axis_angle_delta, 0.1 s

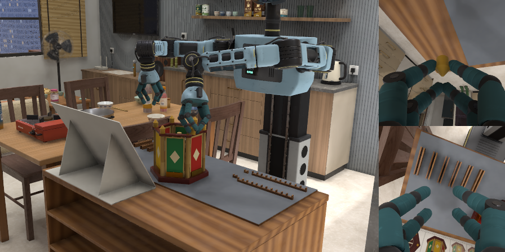R 405 -355 238, -16 -6 -99, -34 94 0, 29, tips 18 -23 131, 19 22 131, -19 23 131, -19 -23 131. L 610 85 239, 33 35 -88, -88 44 -16, 13, tips 19 15 131, 19 -14 131, -19 -4 131, -19 7 130. Base. Camera 1582 962 590, -71 -66 -25, -68 73 2

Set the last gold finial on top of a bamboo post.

right position: 0.0 0.0 0.0; gripper: 2.9; thumb: 0.0 0.0 0.0; index: 0.0 -0.1 0.0; middle: 0.0 0.0 0.0; ring: 0.0 0.0 0.0
left position: -2.2 -3.7 -0.3; rotation: 0.14 0.38 -0.92 11.5; gripper: 0.0; thumb: 0.0 -0.7 -0.2; index: 0.0 1.3 -0.5; middle: 0.0 1.3 -0.6; ring: 0.0 -1.1 -0.5
base: 0.0 0.0 0.0
